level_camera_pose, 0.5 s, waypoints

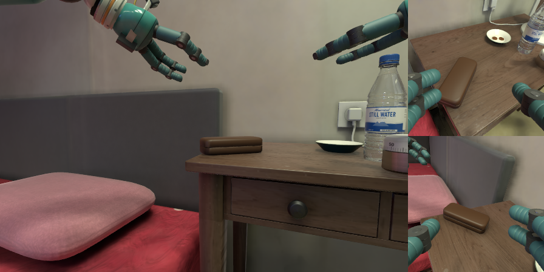R 225 -110 377, -59 24 77, 75 -19 64, 72, tips 0 -47 145, 12 42 146, -12 42 146. L -33 -103 446, 76 47 45, 54 -7 -84, 75, tips 0 47 146, 12 -45 147, -12 -45 147. Camera 852, 0 9 100, 100 0 0
R556472344441524577575481564072t500500500i500500500m500500500 L492474362576547545554493416075t500500500i500500500m500500500

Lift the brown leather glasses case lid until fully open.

R551483354456529585585483550070t500503500i500501500m500501500 L502484373562568538550503414080t500502500i500496500m500496500
